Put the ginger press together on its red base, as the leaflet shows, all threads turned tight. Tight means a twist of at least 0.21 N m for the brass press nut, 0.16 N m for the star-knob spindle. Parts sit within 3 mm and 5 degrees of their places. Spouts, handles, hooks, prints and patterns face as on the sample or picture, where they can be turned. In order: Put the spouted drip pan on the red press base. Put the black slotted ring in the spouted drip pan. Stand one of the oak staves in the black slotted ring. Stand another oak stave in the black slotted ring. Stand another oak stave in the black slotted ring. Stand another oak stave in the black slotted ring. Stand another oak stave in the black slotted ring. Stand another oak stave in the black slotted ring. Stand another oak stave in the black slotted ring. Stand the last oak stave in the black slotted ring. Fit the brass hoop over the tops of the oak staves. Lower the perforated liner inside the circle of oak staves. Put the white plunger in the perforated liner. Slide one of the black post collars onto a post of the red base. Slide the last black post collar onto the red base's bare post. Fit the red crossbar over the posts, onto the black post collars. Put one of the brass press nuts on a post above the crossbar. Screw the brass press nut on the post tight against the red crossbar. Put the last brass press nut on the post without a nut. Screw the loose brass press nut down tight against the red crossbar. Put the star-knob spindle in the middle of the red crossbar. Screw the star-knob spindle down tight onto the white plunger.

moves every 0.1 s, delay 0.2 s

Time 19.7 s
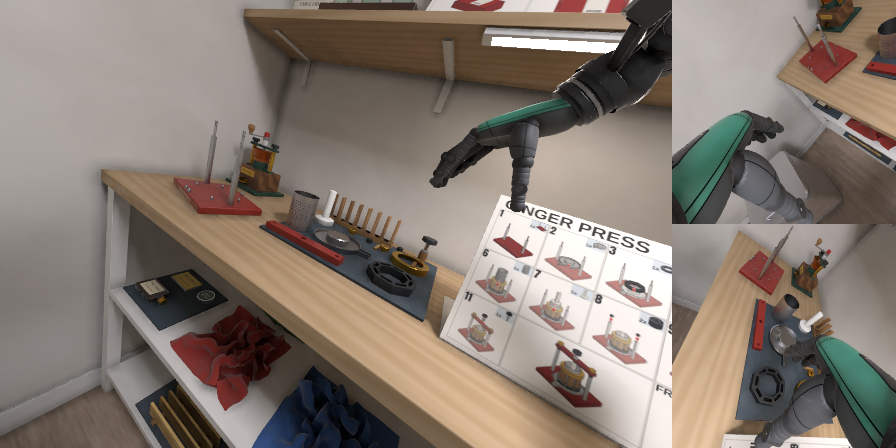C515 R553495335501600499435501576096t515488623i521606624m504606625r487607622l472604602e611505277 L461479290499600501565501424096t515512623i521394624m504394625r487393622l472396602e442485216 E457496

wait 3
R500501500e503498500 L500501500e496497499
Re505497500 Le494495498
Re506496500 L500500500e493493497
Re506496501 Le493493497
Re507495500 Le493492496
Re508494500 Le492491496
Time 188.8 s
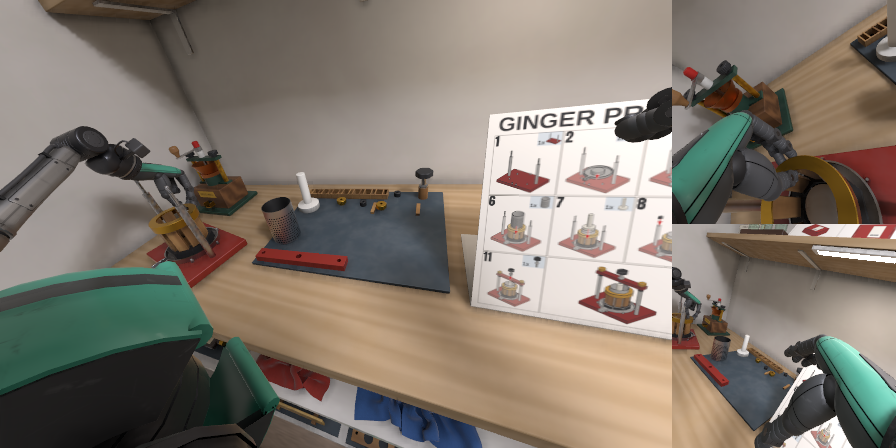C535 R547523275452577541486447584096t515488623i521606624m504606625r487607622l472604602e606540168 L388559382502600500481500402011t515468625i524442627m506442625r490457556l478458551e385535279 E546526

Lt500502500i500498500m500498500
Lt500505499i500493499m500494500r500501501l500501501
Lt500505499i499490499m500493500r500500503
Lt500502500i499493499r500502506l501502505
Lr500501504l501501504
L500499500r501503504l501502504
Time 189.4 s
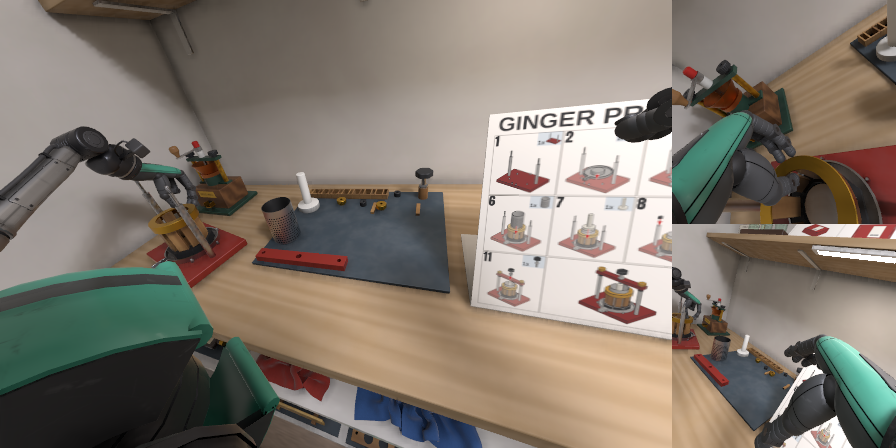C535 R547523275452577541486447584096t515488623i521606624m504606625r487607622l472604602e606540168 L388559382502600499481500402024t515474624i524434626m506435625r490457558l478459552e385535279 E546526

L500497500i500501500r500501505l501501505
L502494499t500502500i500498500m500497500r500501503
L508492498500501500500t500507500i500493500m500492500r500500502
L515491497500503500500t500513500i500487500m500487500r500500501
L526492495500505500500t501516500i500484500m500483500
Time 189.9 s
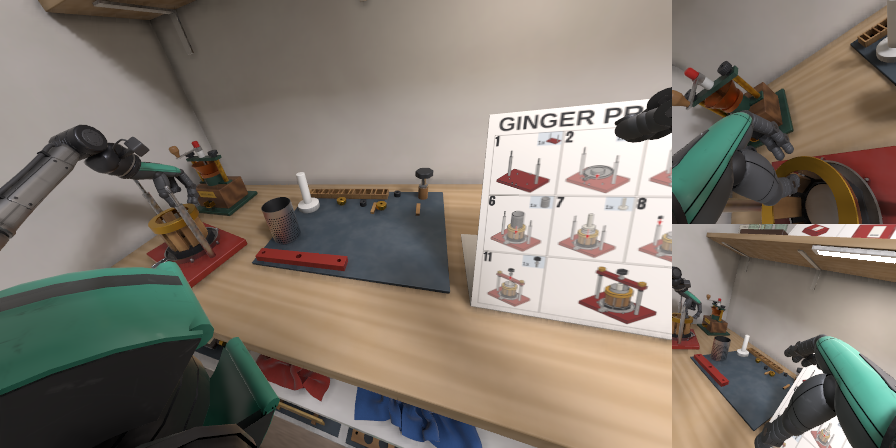C535 R547523275452577541486447584096t515488623i521606624m504606625r487607622l472604602e606540168 L388558382502600499481500402027t515474625i524432625m506432625r490460565l479461559e385535279 E546526

L537494494500506500500t501518500i500482500m500482500
L545496493500508501500t500518500i500483500m500482500
L550498492500509501500t500515500i500487500m500486500
L553500491501510500500i500492500m500492500
L553501491501510500500
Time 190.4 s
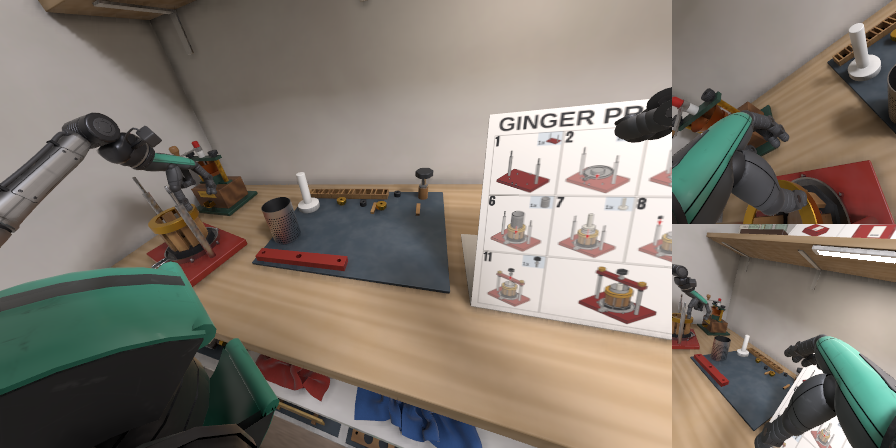C535 R547523275452577541486447584096t515488623i521606624m504606625r487607622l472604602e606540168 L406555379501600499470499405077t515499625i524407626m506407625r490460566l479461560e385534279 E546526

L553501491500509500500
L552500491500509500500e503501512
L551501491500509500500e504503515
L548502492500509500500
L541504493500507500500
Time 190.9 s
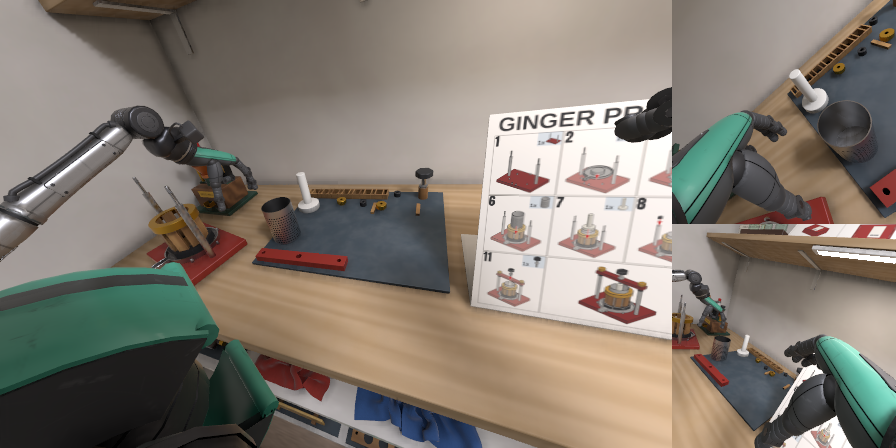C535 R547523275452577541486447584096t515488623i521606624m504606625r487607622l472604602e606540168 L434555374500600500454500411089t515505625i524401626m506402625r490460566l479461560e386534283 E546526

L531506495500505500500
L519506497500504500500
L510505498
L503503499
hold
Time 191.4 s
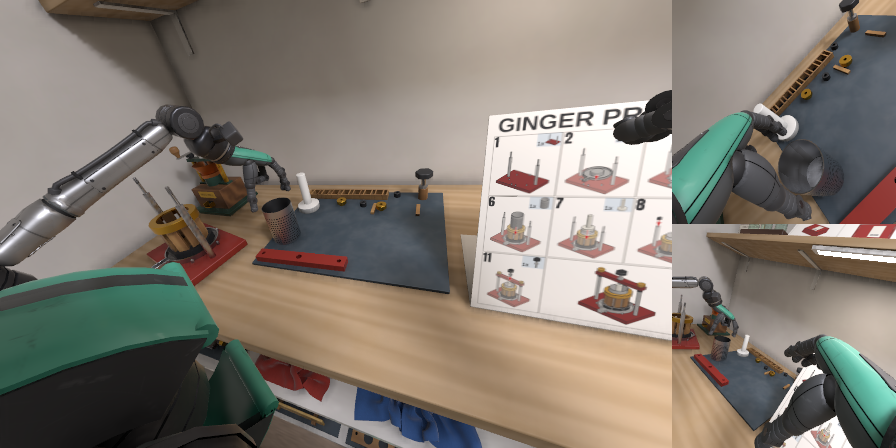C535 R547524275452577541486447584096t515488623i521606624m504606625r487607622l472604602e606540168 L451558371499600500445500417089t515505625i524402626m506402625r490460566l479461560e387534288 E546526

hold
hold
L500503500
L500506500
L500510499
L500513499500500499500
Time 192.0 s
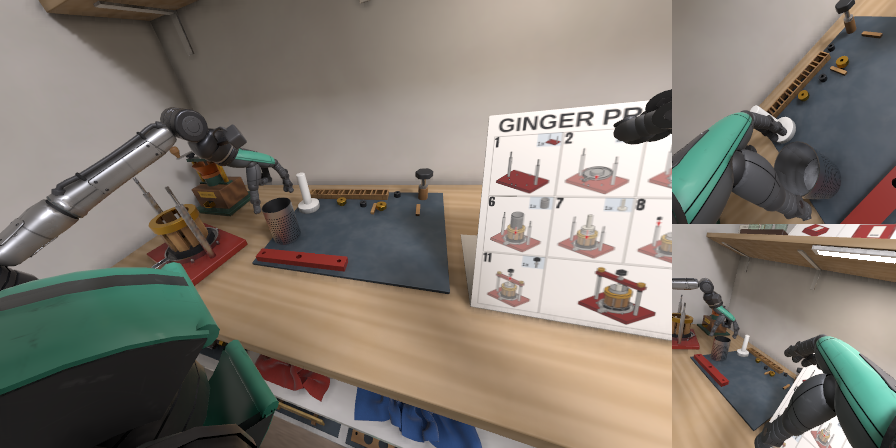C535 R547524275452577541486447584096t515488623i521606624m504606625r487607622l472604602e606540168 L452560371500600500445500417089t515505625i524402626m506402625r490460566l479461560e387534287 E546526

L500511500
L500508500
hold
hold
hold
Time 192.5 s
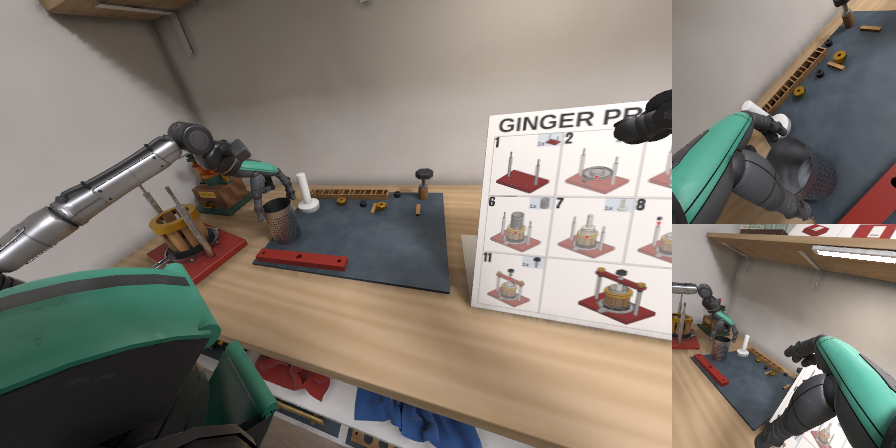C535 R547524275452577541486447584096t515488623i521606624m504606625r487607622l472604602e606540168 L452565370501600500445500417089t515505625i524402626m506402625r490460566l479461560e387534286 E546526

Lt500496500i500505500m500505500
Lt500491500i500510500m500511500
Lt500490500i500511500m500511500
L500500500t500492500i500503500m500505500
Lt500498500i500503500m500499500
Lt500498500i500501500m500503500
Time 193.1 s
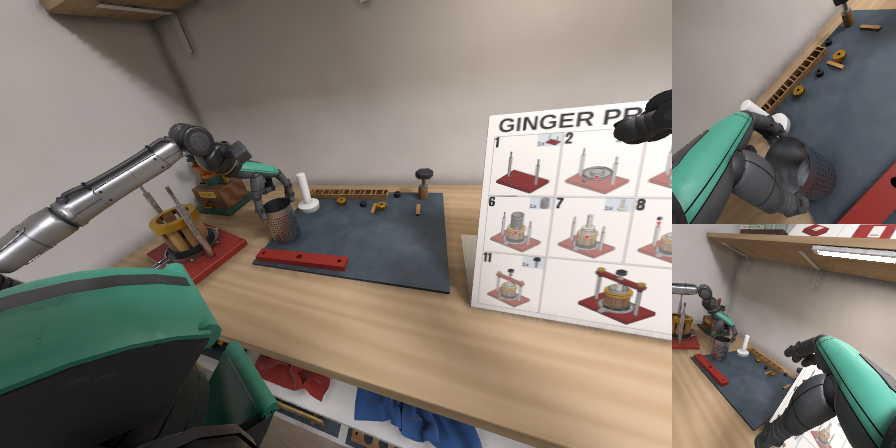C535 R547524275452577541486447584096t515488623i521606624m504606625r487607622l472604602e606540168 L452565371501600500445500417071t515497625i524411626m506411625r490460566l479461560e387534286 E546526

Lt500487500i499507500m500509499r500499498l500499498
Lt501477499i499511500m500513498r500500497l501500497
L499498500t501475498i499512500m500513498l501500497
L499495500t501474497i499513499m500514498r500500497l501500497
L497489500r500500497
L492483499l500500498
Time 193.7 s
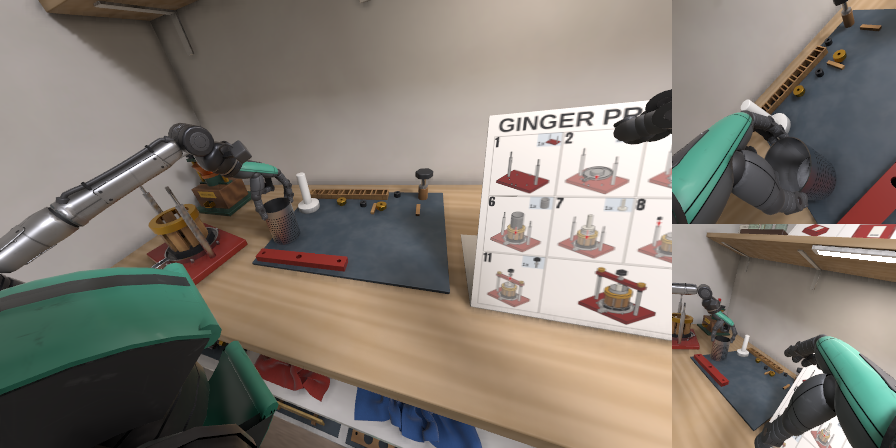C535 R547524275452577541486447584096t515488623i521606624m504606625r487607622l472604602e606540168 L451564371501600500445500417067t516494625i524413626m506412625r490460563l479461556e387534286 E546526

L483476499t501476498r500500497l500500498
L474471499t500478499i499510500m500512499l500500498e499503497
L466467499t500481499i500509500m500510499r500499497l500499498
L460466499t500483500i500508500m500509499l500499498
L456465500t500484500i499507500r500499498
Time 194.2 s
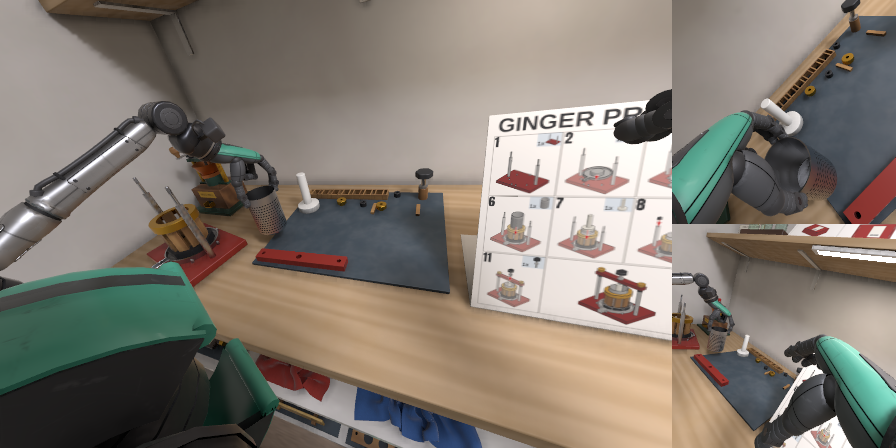C535 R547524275452577541486447584096t515488623i521606624m504606625r487607622l472604602e606540168 L441552371500600500445500417067t515495625i524413626m506413625r490460559l479461553e386534284 E546526

L456466500r500499499l500499499
L455468500t501481499i499508500m500510499
L453472500t501476498i499510499m500512498r499499499l500499499
L451477500t501475498i499511500r499499499l500499499
L449483499500500501500t501476498
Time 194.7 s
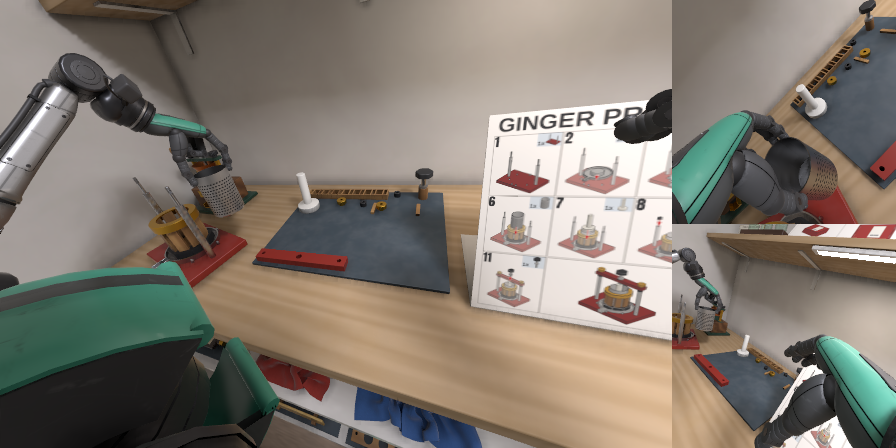C535 R547524275452577541486447584096t515488623i521606624m504606625r487607622l472604602e606540168 L417534371500600500445500416067t515495625i524413625m506413625r490458557l478459551e386533285 E546526

L449489498t501478499i499510500r500499499
L450495498t501479499m500511499
L457500498
L467504498
L479505499
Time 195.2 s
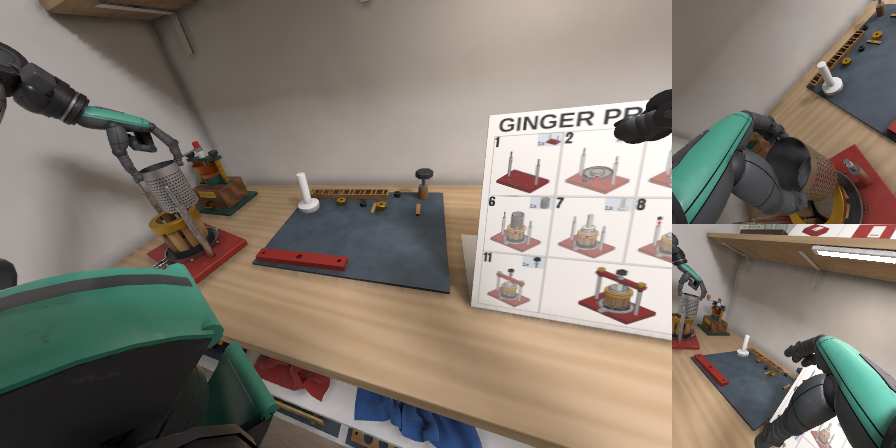C535 R547524275452577541486447584096t515488623i521606624m504606625r487607622l472604602e606540168 L391530370500600500445500416067t515495625i524413626m506413626r490457556l478458551e387530286 E546526

L489506499
L496504500
L499501500
hold
hold
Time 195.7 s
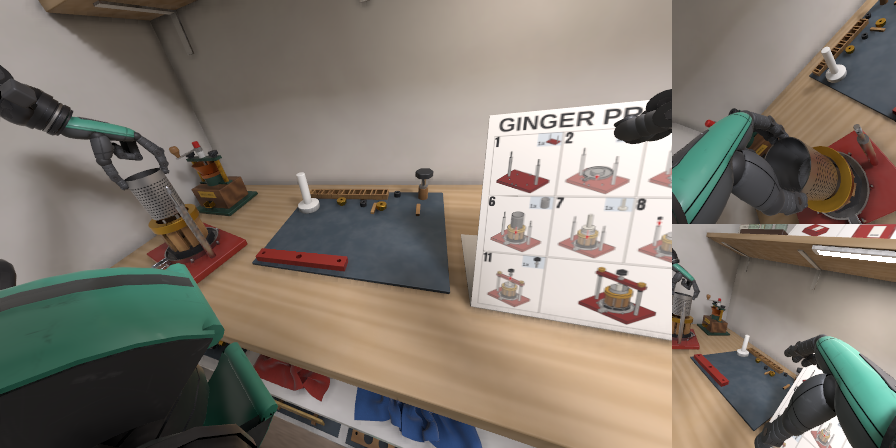C535 R547524275452577541486447584096t515488623i521606624m504606625r487607622l472604602e606540168 L384532370499600500445499416067t515495625i524413626m506413626r490457556l478458551e387530286 E546526

L501501499
L501502499501500501500
L502503499
L502504499
L501504499
L500504500
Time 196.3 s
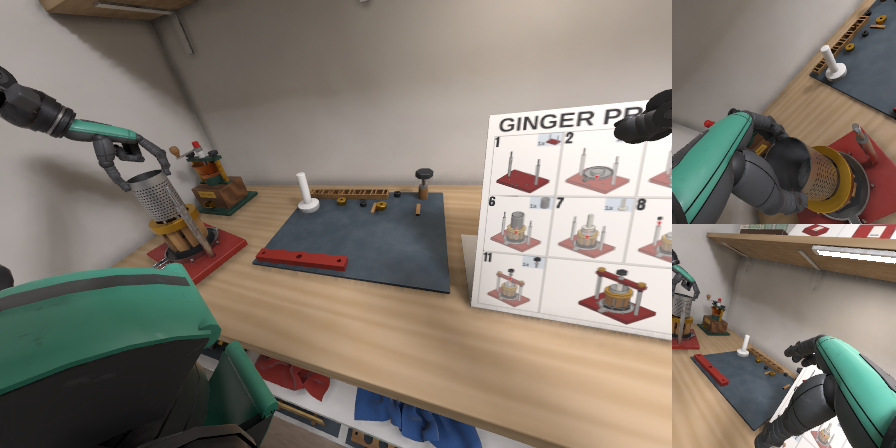C535 R547524275452577541486447584096t515488623i521606624m504606625r487607622l472604602e606540168 L385534370498600501445500416067t515495625i524413626m506413626r490457556l478458551e386531284 E546526

L500504500
L500504500
hold
L500501500
hold
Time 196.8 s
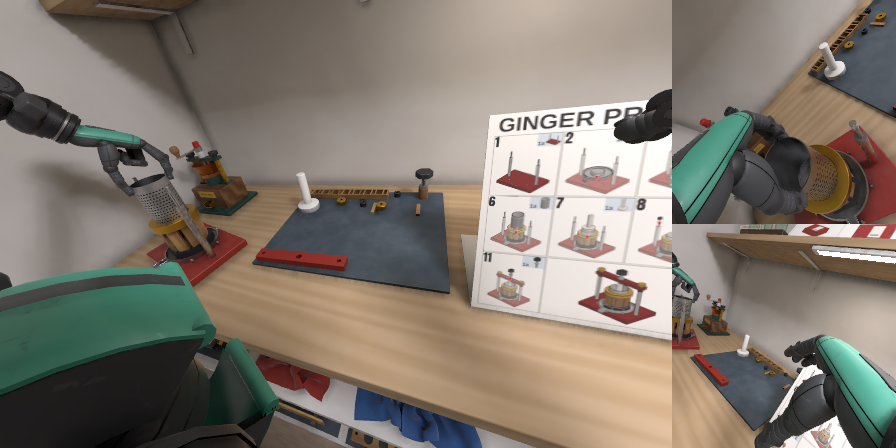C535 R547524275452577541486447584096t515488623i521606624m504606625r487607622l472604602e606540168 L385536370498600501445500416067t515495625i524413626m506413626r490457556l478458551e386532283 E546526

hold
hold
L500502499
L500505499
L500509500
L500513500
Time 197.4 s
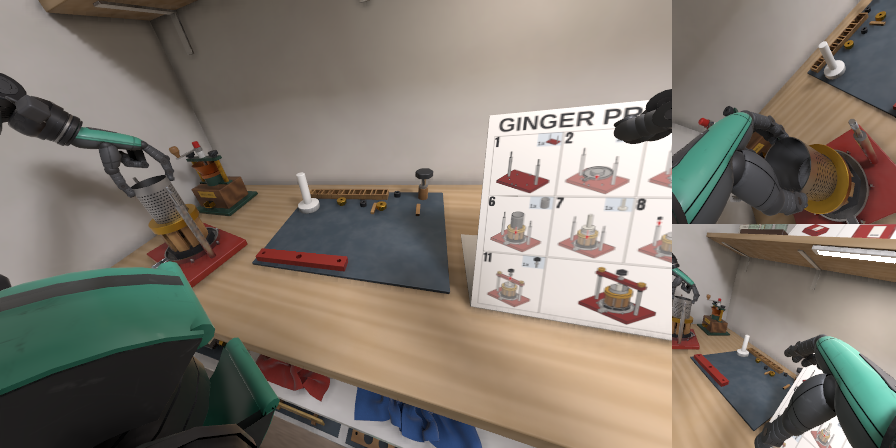C535 R547524275452577541486447584096t515488623i521606624m504606625r487607622l472604602e606540168 L385537370498600501445500416067t515495625i524413626m506413626r490457556l478458551e386533282 E546526

L499515500
L499516500501500500500
L500517500
L500517500
L500516500
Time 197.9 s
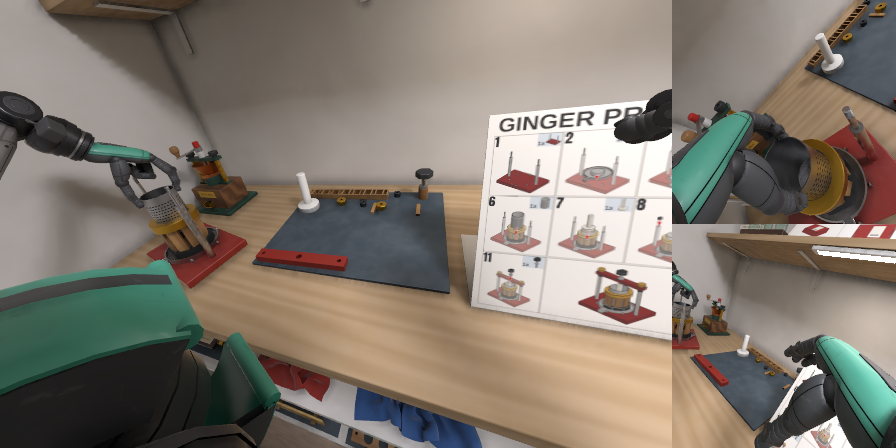C535 R547524275452577541486447584096t515488623i521606624m504606625r487607622l472604602e606540168 L385546370498600501445500416067t515495625i524413626m506413626r490457556l478458551e385537279 E546526

L500516500
L500514500
L500511500
L500507500
L500504500t500484500i500507500m500509499
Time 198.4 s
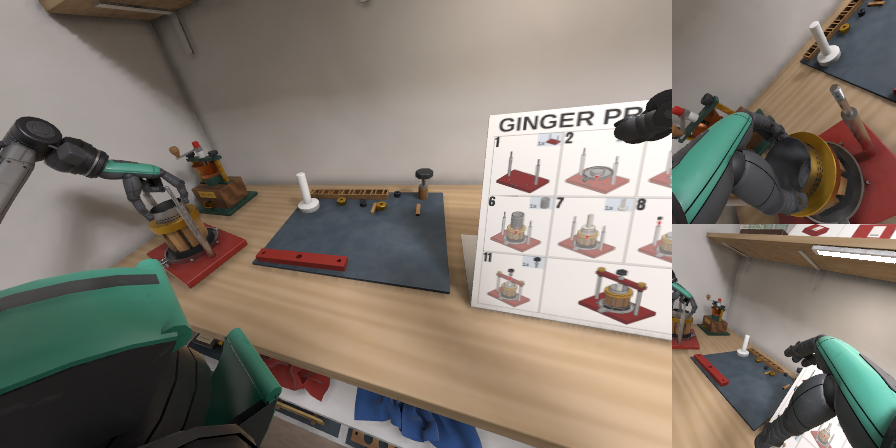C535 R547524275452577541486447584096t515488623i521606624m504606625r487607622l472604602e606540168 L385554370498600501445500416067t515495625i524413626m506413626r490457556l478458551e384540277 E546526

Lt500495500i500502500m500503500
L500500499t500501500i500499500m500499500
Lt500501500i500498500
Lt500501500i500498500m500498500
Lt500502500i500498500m500498500
Lt500505500i500494500m500493500r500501502l500501501
Lm500494500
Lt500502500m500496500r500500505l500501504
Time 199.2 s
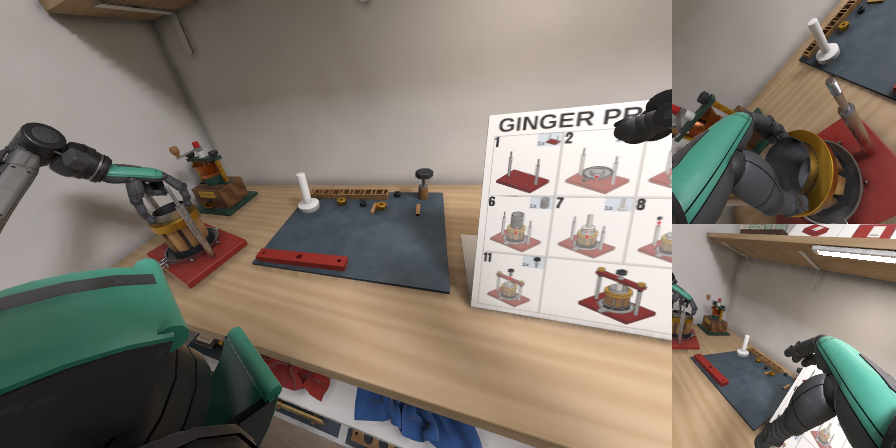C535 R547524275452577541486447584096t515488623i521606624m504606625r487607622l472604602e606540168 L385555370498600501445500416073t515498625i524410626m507410626r490457556l478458551e384540276 E546526

Lr500501504l501503505
L500499500r500501507l501501506
L500497500
L501493500500499501500t500498500i500502500m500502500r500501505l500500504
L505488502500497501500t500493500i500507500m500508500
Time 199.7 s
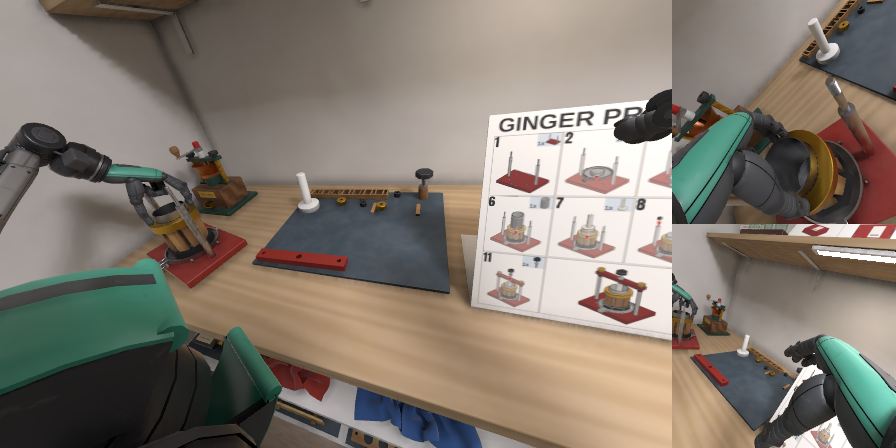C535 R547524275452577541486447584096t515488623i521606624m504606625r487607622l472604602e606540168 L385555370498600501445500416082t515501625i524405626m507405626r490459563l478461557e384540276 E546526

L511483504500495500500t500489500i500511500m500511500r500500501e501497506
L521479508500492499500t500493500i500511500m500511500
L530476512500489500500t500505500i500511500m500512500l501500500
L538478516500486500500t500501500i500502500m500504500
L544483518500483500500t500492500i499501500m500502499r500500499l501500499
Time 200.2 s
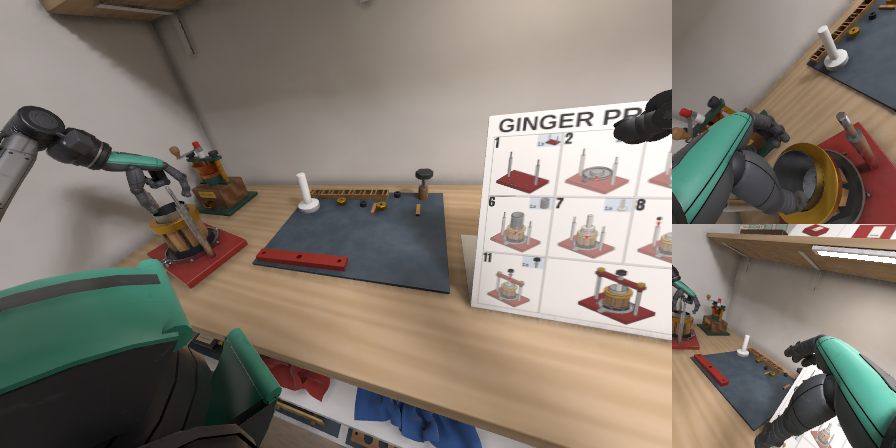C535 R547524275452577541486447584096t515488623i521606624m504606625r487607622l472604602e606540168 L392547373498600501453500412061t515492625i524417626m507416626r490460566l478461560e385537279 E546526

L547490520500482499500t500500499i500503500m500503500r500501500
L549496522500481499500t500497500i500505500m500506500r500501500
L549503523500481499500t500495500i500505500m500505500r500500501e510493526
L549508523500481500500i500501499m500501499l500500501e513496530
L550510523500481500500t500489499i499506499m500505498r500499499l500499499
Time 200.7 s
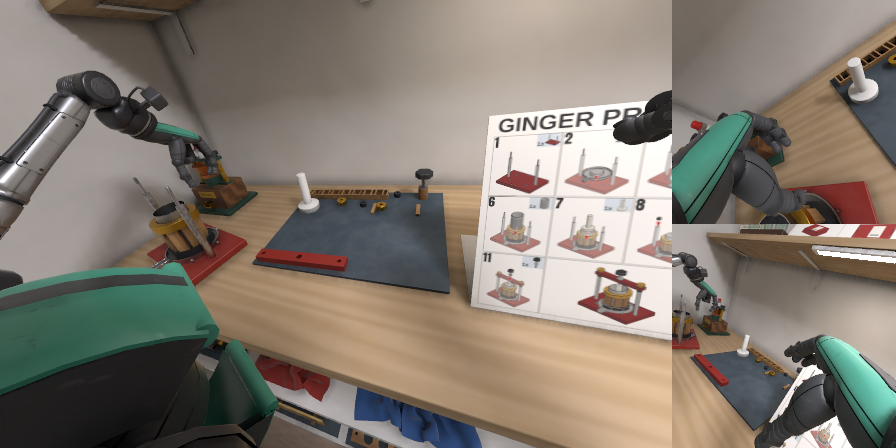C535 R547524275452577541486447584096t515488623i521606624m504606625r487607622l472604602e606540168 L416541383498600501483501402054t515492624i524423626m506424626r490460566l479461559e388531289 E546526

L550510523500481500500t500499500i500501500m500501500r500499500l500500501
L550510523500481499500t500496500m500500501
L549511523500481499500t500493499i500502500m500502500r500500499l500501500
L548512522500481500500t501483497i499507499m500506498r500500497l500500497
L546513521501483500500t500498500i500501500m499500500r500501500l500499500
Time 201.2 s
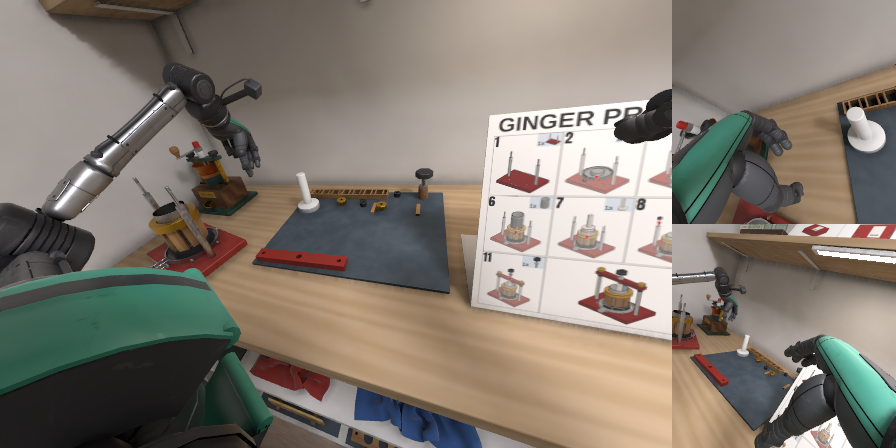C535 R547523275452577541486447584096t515488623i521606624m504606625r487607622l472604602e606540168 L442546395499600500517500401042t515483625i524426625m507426625r490459566l479461560e401531310 E546526

L539513517501486500500t500504501i500497500m500496501l500500501
L529511513501489500500r500500502
L518509508500493500500
L509507504500496500500
L503504501
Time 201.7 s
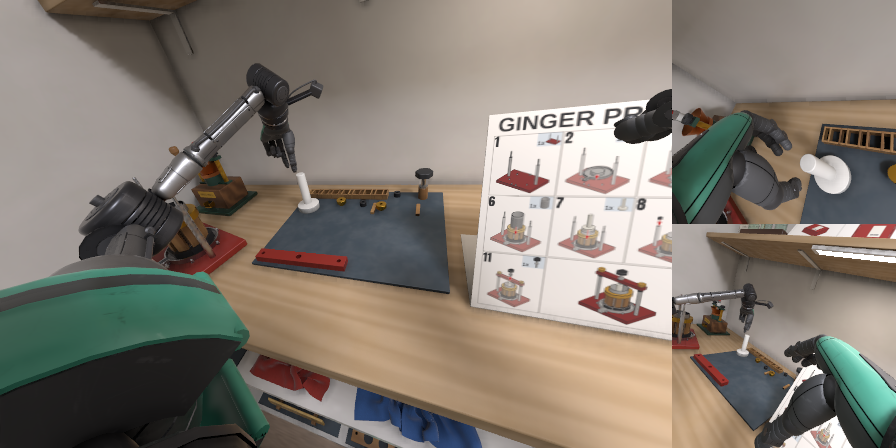C535 R547524275452577541486447584096t515488623i521606624m504606625r487607622l472604602e606540168 L462553404499600501542501409039t515480624i523426625m506426625r490460566l478461560e418537324 E546526

L501501500
hold
hold
L500501499
L500504499
L500508499
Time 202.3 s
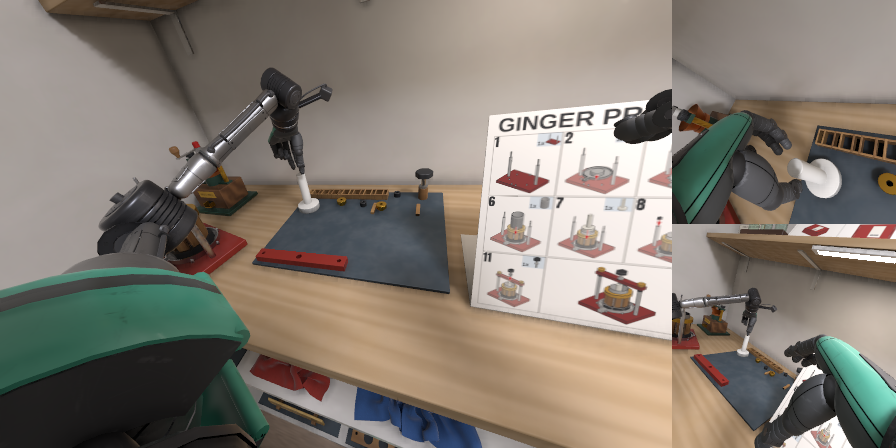C535 R547524275452577541486447584096t515488623i521606624m504606625r487607622l472604602e606540168 L464554405499600501544501410040t515480624i523426625m506425625r490460566l478461560e418537325 E546526

L500510499
L500511499
L500511500
L500508500
L500505500
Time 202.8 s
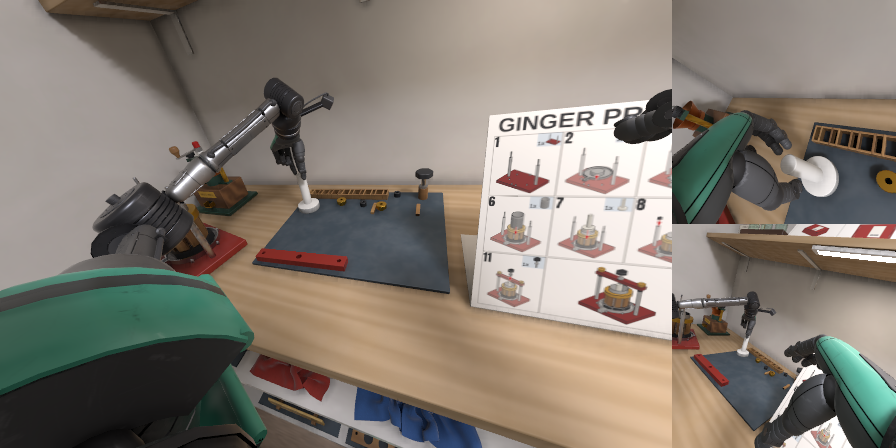C535 R547524275452577541486447584096t515488623i521606624m504606625r487607622l472604602e606540168 L464560405499600501544501410040t515480624i523426625m506425625r490460566l478461560e417537324 E546526

hold
hold
hold
Lt500493500i500505500m500506500
Lt500489500i500510500m500511500
Lt500495500i500508500m500509500
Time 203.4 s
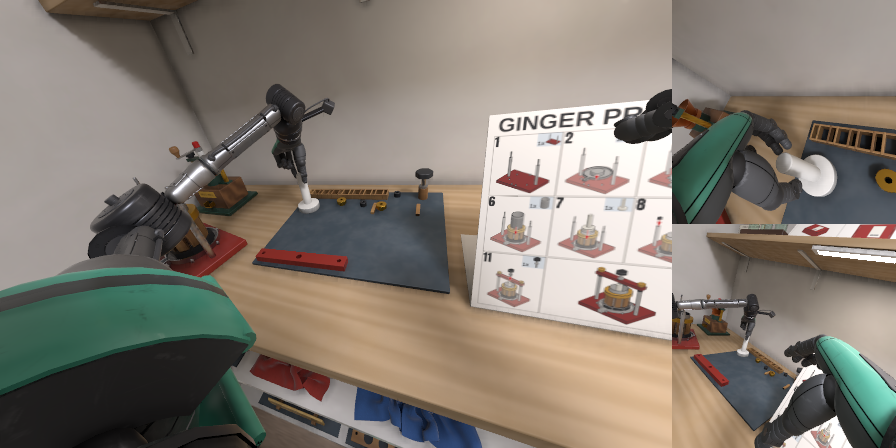C535 R547524275452577541486447584096t515488623i521606624m504606625r487607622l472604602e606540168 L464561405499600501544501410038t515479625i523427625m506426625r490460566l478461560e416538324 E546526

Lt500493499i500502500m500503499r500500499l500499499
Lt501485495i499505498m500506497r500500497l501499498
Lt502478493i499509497m499509496l501500497
L500498500t501485495i499507498m499508497r500500497l501499497
L500495500t501486496i499507498r500500497
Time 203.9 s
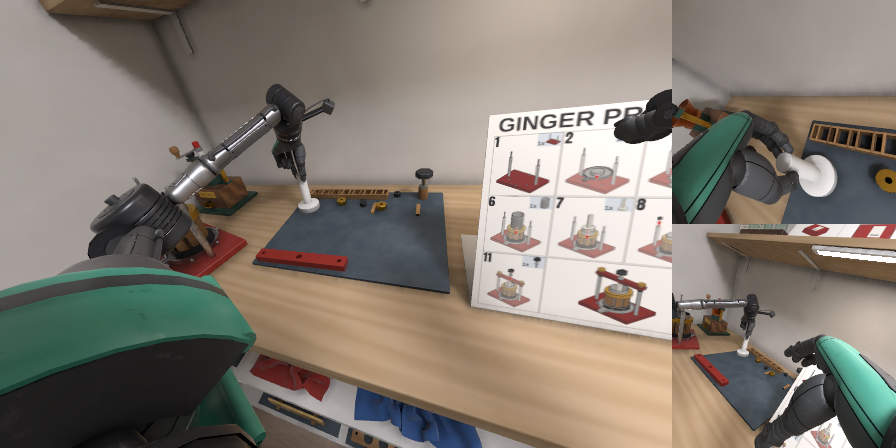C535 R547524275452577541486447584096t515488623i521606624m504606625r487607622l472604602e606540168 L464561405500600501544501410019t516468623i523435625m506434625r490460564l479461558e416538324 E546526

L497490498m500508497r500500497l501500498
L492485496t501485495i499508498m500509497r500500497l500500498
L484480492t501484495i499509498r500500497l500500498
L476476488t501481493i499510497m500510496l500500498
L468474485t501479493i499511497m500511496r500499497l500499498
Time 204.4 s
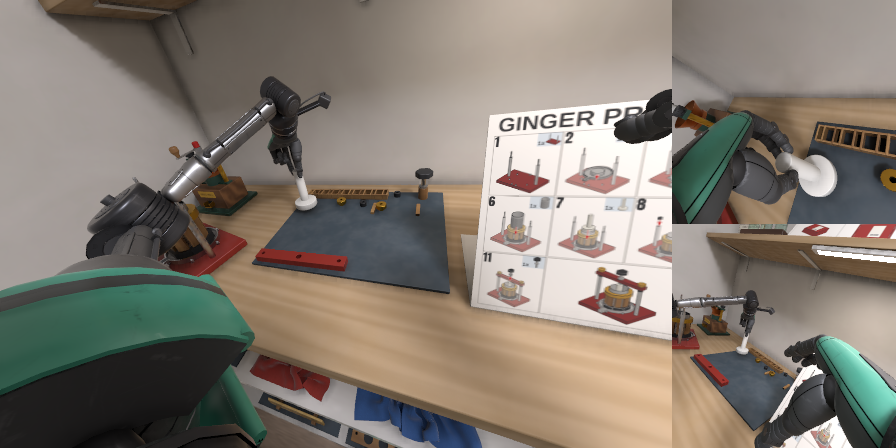C535 R547524275452577541486447584096t515488623i521606624m504606625r487607622l472604602e606540168 L460556403499600501544501410019t516468624i523435625m506435625r491460560l479460554e415536323 E546526

L462474482t501478492l500499498
L458473480m500512495r499499498
L458473480r499499499l500499499e476493476
L458473480e480496478
L457475481e483497480
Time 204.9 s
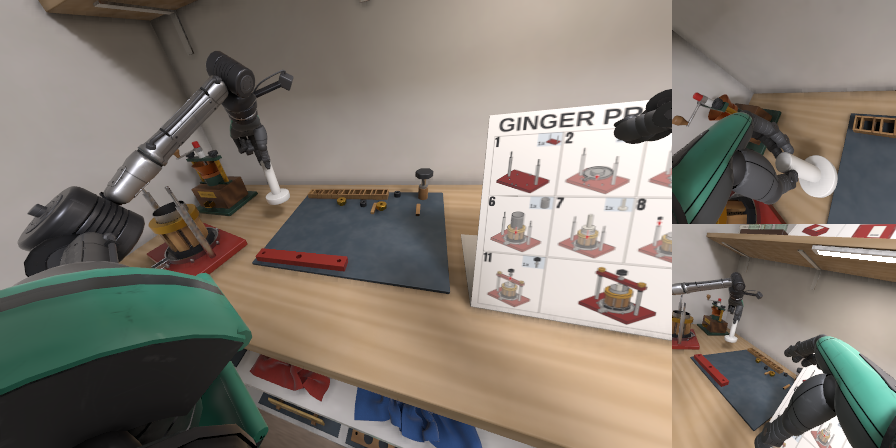C535 R547523275452577541486447584096t515488623i521606624m504606625r487607622l472604602e606540168 L441542394499600501544501410018t515468624i523436625m507435625r490459557l478459552e403531312 E546526

L457475481r500498499l500500499
L456475482
L456477481
L455479481
L455482480
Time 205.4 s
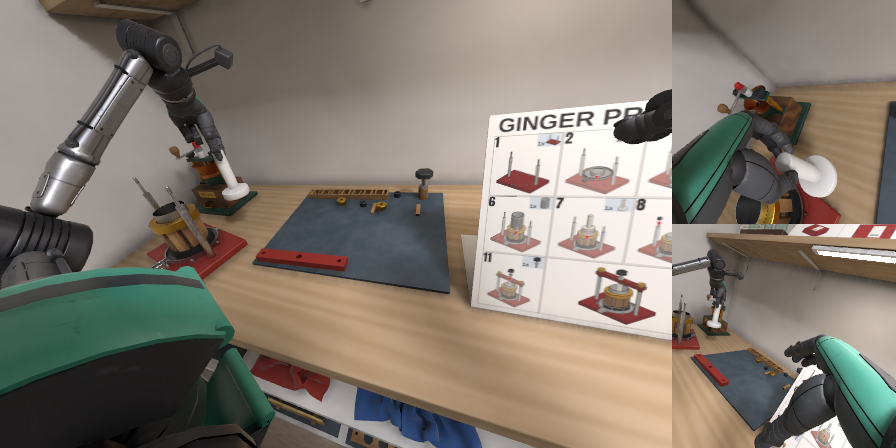C535 R547524275452577541486447584096t515488623i521606624m504606625r487607622l472604602e606540168 L418529384499600501544501410018t515468624i523436625m507435625r490457556l478458551e394530301 E546526

L454485479
L455489479e488495474
L457492480e489495473
L463497483
L473501487
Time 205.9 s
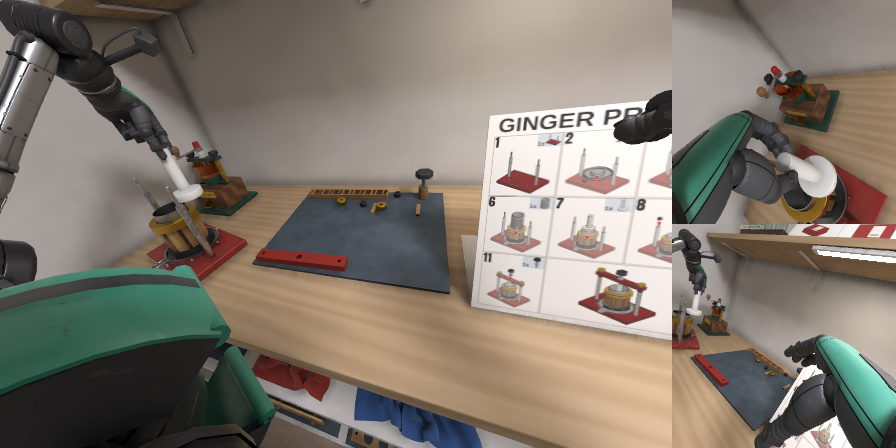C535 R547524275452577541486447584096t515488623i521606624m504606625r487607622l472604602e606540168 L394522374499600501544501410018t515468624i523436625m507435625r490457556l478458551e388528288 E546526

L483504492
L491505496
L497503499
L500501500
hold
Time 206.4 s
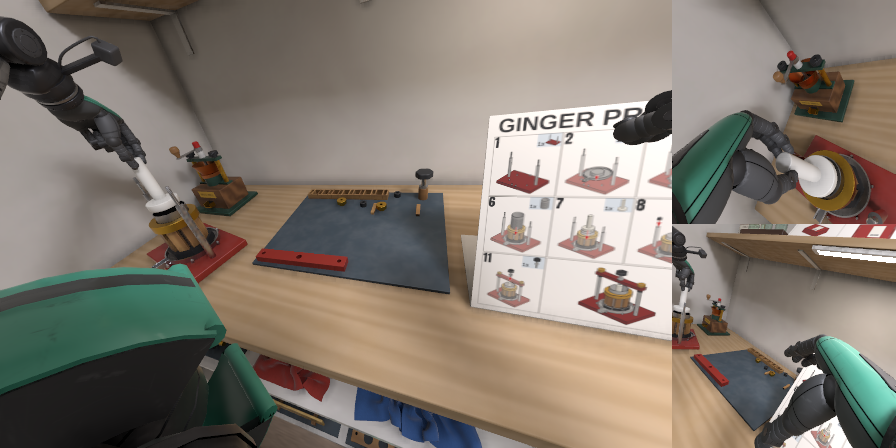C535 R547524275452577541486447584096t515488623i521606624m504606625r487607622l472604602e606540168 L385524370499600501544501410018t515468624i523436625m507435625r490457556l478458551e386529283 E546526

hold
L500500499
L501502499
L501503500501500500500
L501504500
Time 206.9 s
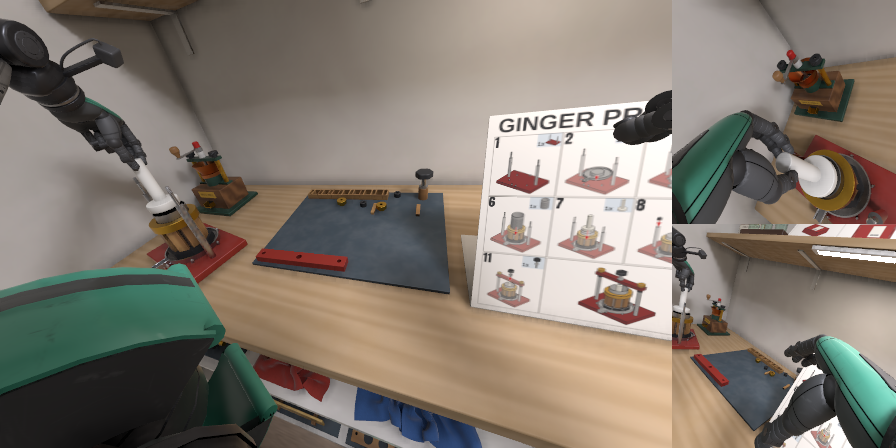C535 R547524275452577541486447584096t515488623i521606624m504606625r487607622l472604602e606540168 L385525370499600501544501410018t515468624i523436625m507435625r490457556l478458551e386530282 E546526

L501504499
L500504499
L500504500
L500503500
L500502500t503478492m499512495
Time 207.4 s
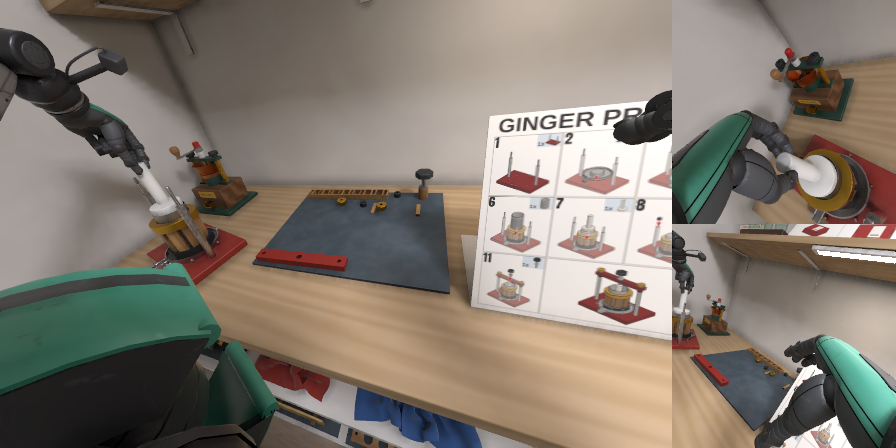C535 R547524275452577541486447584096t515488623i521606624m504606625r487607622l472604602e606540168 L386527370499600501544502410018t515468624i523436625m507435625r490457556l478458551e385531281 E546526

L500501500
hold
hold
hold
L500502499
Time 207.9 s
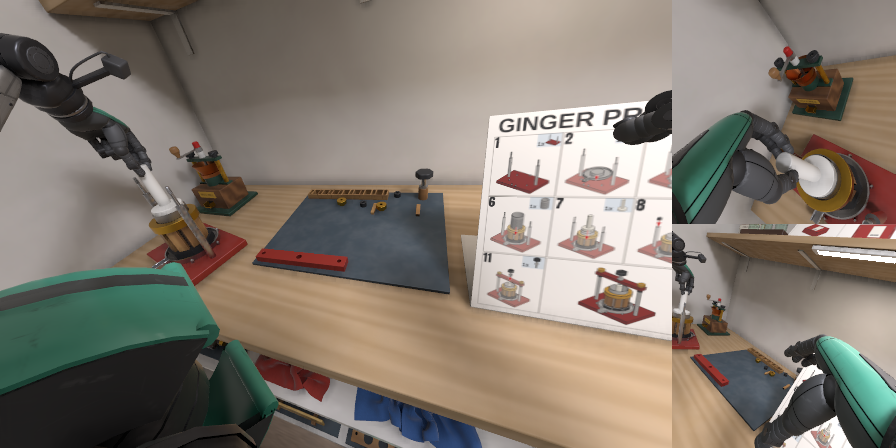C535 R547524275452577541486447584096t515488623i521606624m504606625r487607622l472604602e606540168 L386528370499600501544502410018t516468624i523436625m506435625r490457556l478458551e385531280 E546526

L500506499
L500510499
L500513500
L500516500
L500517500
L499517500
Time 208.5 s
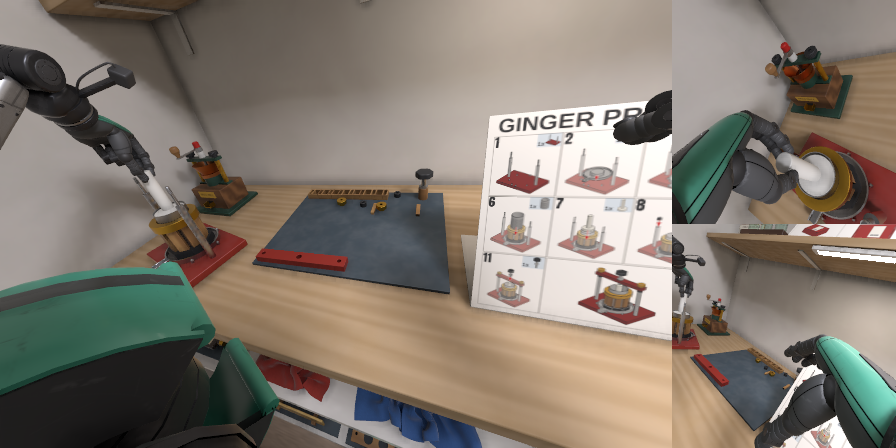C535 R547524275452577541486447584096t515488623i521606624m504606625r487607622l472604602e606540168 L386533370499600501544502410018t516468624i523436625m506435625r490457556l478458551e384533278 E546526

L499517500
L499517499
L500517500
L500517500
L500516500
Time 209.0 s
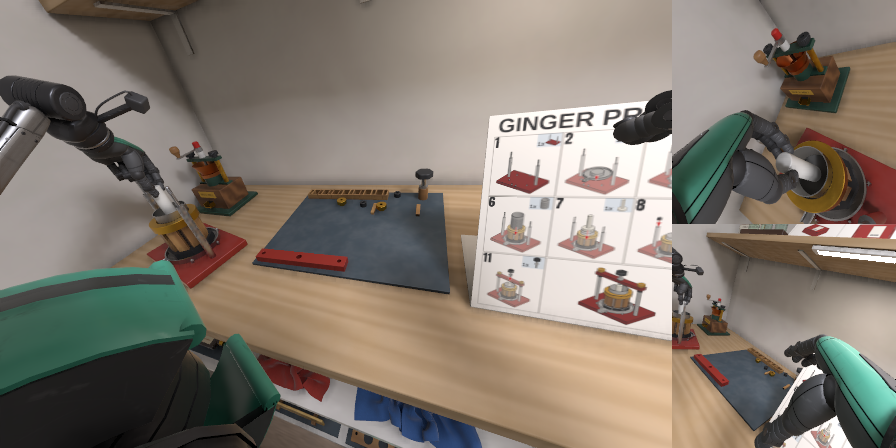C535 R547524275452577541486447584096t515488623i521606624m504606625r487607622l472604602e606540168 L385543370499600501544502410018t516468624i523436625m506435625r490457556l478458551e384536273 E546526

L499514500
L499511500
L500507499
L500504500t501483495i499508498m500509497
L500501500t500494498i500503499m500503499
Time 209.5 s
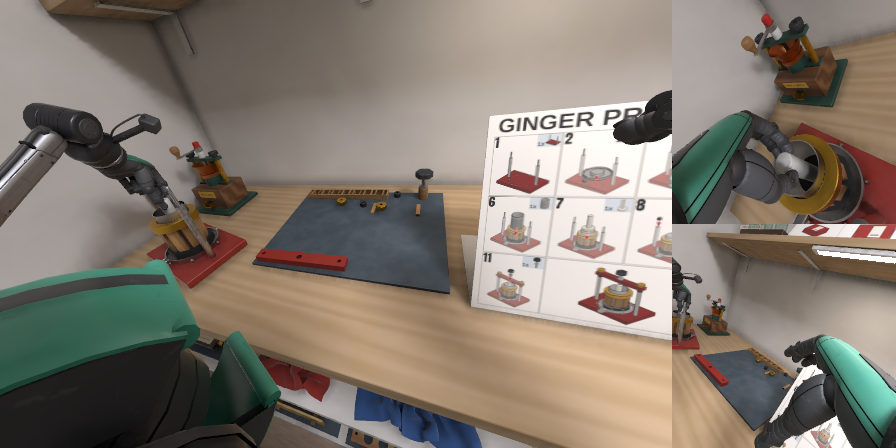C535 R547524275452577541486447584096t515488623i521606624m504606625r487607622l472604602e606540168 L385551370499600501544502410018t516468624i523436625m506435625r490457556l478458551e383538271 E546526

Lt500501500i500499500m500499500
Lt500501500i500499500m500499500
Lt500502500i500498500m500498500
Lt500502500i500498500m500498500
Lt500506500i500495500m500495500r500501501l500501501
Lr500501502
Lm500498500r500502506l500501504
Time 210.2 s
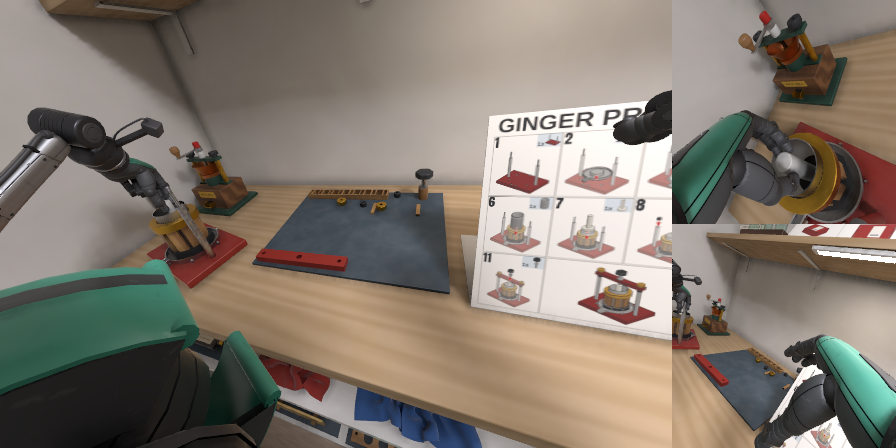C535 R547524275452577541486447584096t515488623i521606624m504606625r487607622l472604602e606540168 L385551370499600501544502410026t516473624i524432625m506431625r490457556l478459551e383538271 E546526

Lt499502500r500501504
Lr500502507l501501506
L500497500r500501505
L501494500m500499500l501501504
L504490501t500501500r500500502
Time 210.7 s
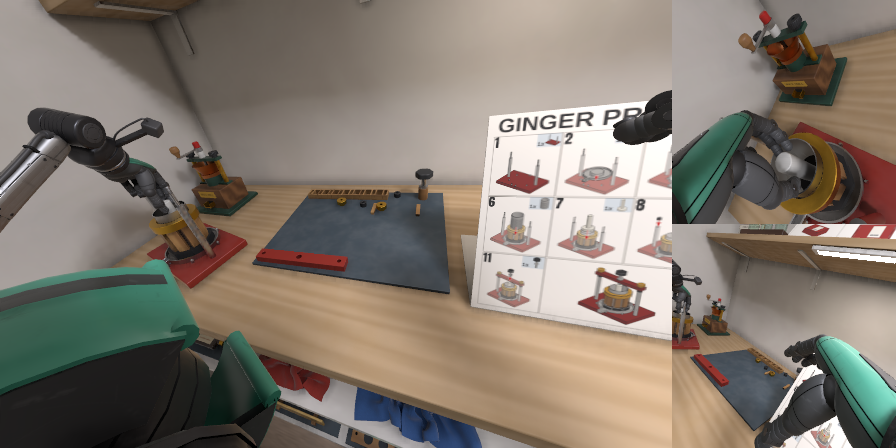C535 R547524275452577541486447584096t515488623i521606624m504606625r487607622l472604602e606540168 L385551370499600501544502410033t515477624i524429625m506429625r490460564l478460557e383538271 E546526

L509488503500501500500t500500501i500501500m500501500
L519489506500502500500t500496500m500502500e502499513
L529492509500504500500t500499500m500501500
L540496513500506500500
L547500516500506500500
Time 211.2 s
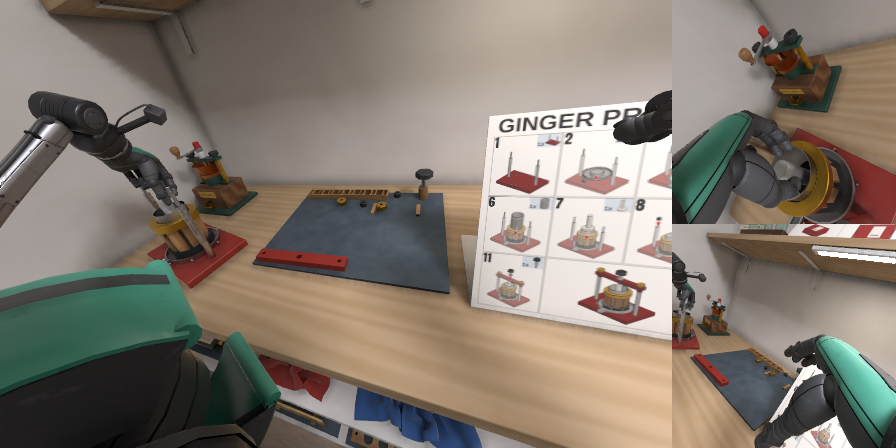C535 R547524275452577541486447584096t515488623i521606624m504606625r487607622l472604602e606540168 L393546372499600501541502409030t515475624i524430625m506430625r490460566l479461559e384537276 E546526

L551501517500507500500
L552503517500507500500
L552505515500508500500e510498527
L552507514500508499500e511501527
L552509513500508499500
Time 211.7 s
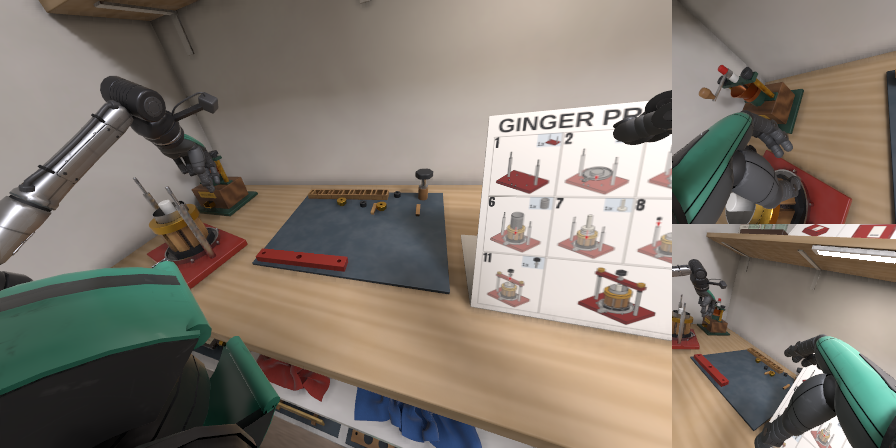C535 R547524275452577541486447584096t515488623i521606624m504606625r487607622l472604602e606540168 L419547380499600501529501404032t515476624i524430625m506430625r490460566l479461559e388534289 E546526

L552511512500508500500
L552513510500508500500
L552513510501508500500
L551514510501508500500
L551514510500509500500
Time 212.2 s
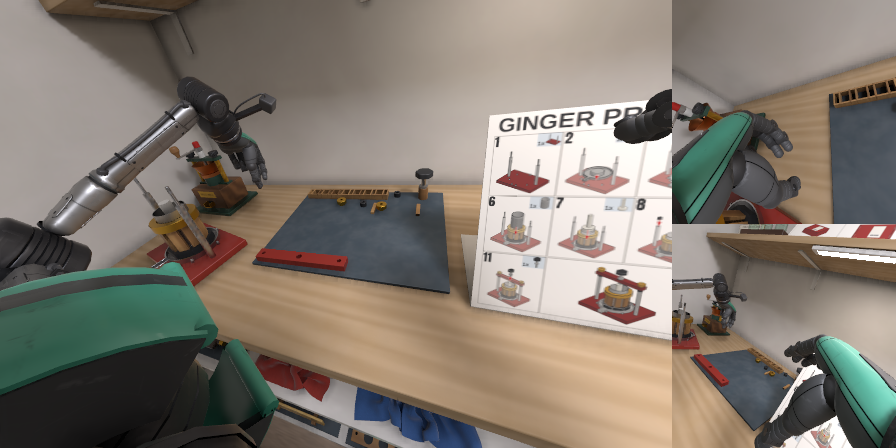C535 R547524275452577541486447584096t515488623i521606624m504606625r487607622l472604602e606540168 L447553387499600501515501401032t515476624i524430625m506430625r490460566l479461559e395533303 E546526

L551514510500509500500
L552514510500508499500
L552514510500508499500
L552514510500508500500
L552514509501508500500
